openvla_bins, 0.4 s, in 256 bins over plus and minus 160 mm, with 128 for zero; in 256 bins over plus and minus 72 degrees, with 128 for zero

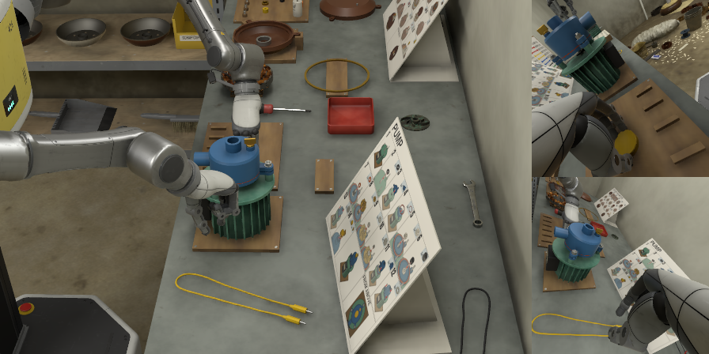R -97 86 1616, 4 80 59, 75 -42 51, 9, tips 16 32 134, 17 69 136, 7 47 81, -11 44 71. L -56 -58 2162, 4 80 59, -3 -59 80, 32, tips 15 -27 134, 26 -77 135, 6 -73 134, -12 -47 60. Base. Camera 1246, -4 -81 -59

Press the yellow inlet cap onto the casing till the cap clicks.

128 128 128 128 128 128 23 128 128 128 128 128 128 128 128 128 128 128 128 127 112 112 128 128 128 43 126 135 131 128 126 129 129 125 130 128 128 128 128 128 128
